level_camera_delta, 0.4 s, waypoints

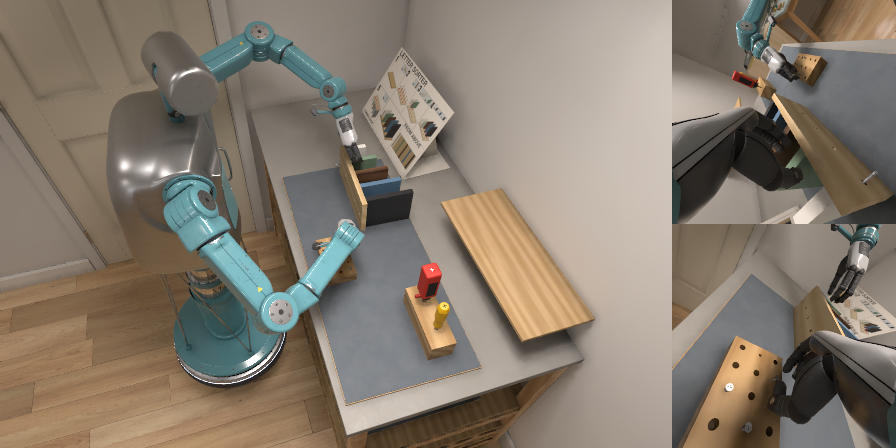R 27 1163 863, 0 100 6, 9 -6 99, 8, tips 18 31 106, 18 63 108, 7 44 74. L 62 1058 1157, 30 95 8, -24 0 97, 36, tips 15 -22 124, 21 -72 125, 4 -73 125. Base. Camera 1219, 0 78 63, 100 0 0

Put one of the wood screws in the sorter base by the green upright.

R497515503500500500501t500500500i500500500m500499499 L500500500500500500501t500500500i500500500m500500500 B500500500
